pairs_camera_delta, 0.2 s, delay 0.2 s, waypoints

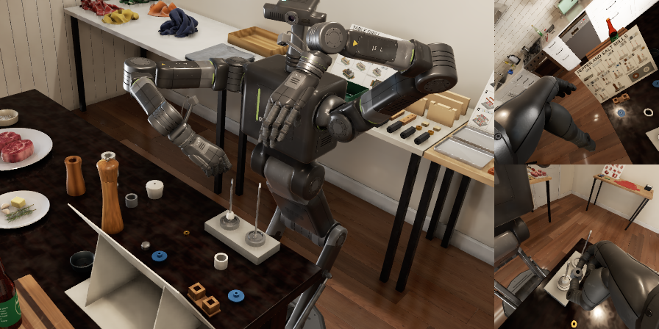R -88 15 1558, 14 59 80, 88 30 -37, 9, tips 18 29 106, 18 63 108, 7 44 65, -10 42 58, -22 41 53. L 76 -76 1222, -7 85 52, 68 -34 65, 96, tips 15 12 123, 21 -106 124, 4 -106 125, -13 -107 122, -28 -104 102. Base. Camera 1056, 7 -85 -52

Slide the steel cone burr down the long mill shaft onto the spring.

R: position x=+62 y=+11 z=-50 rotation rx=-1.4 ry=+15.1 rz=+9.0 grip=-9 thumb thumb_x=+0 thumb_y=+5 thumb_z=-2 index index_x=+1 index_y=-8 index_z=-4 middle middle_x=+0 middle_y=+1 middle_z=-2 ring ring_x=+0 ring_y=+1 ring_z=-2 little little_x=+0 little_y=+1 little_z=-1 | L: position x=+0 y=+0 z=+0 rotation rx=+0.1 ry=+0.0 rz=+0.0 | base forward=+0 left=+0 turn_left=+0.0
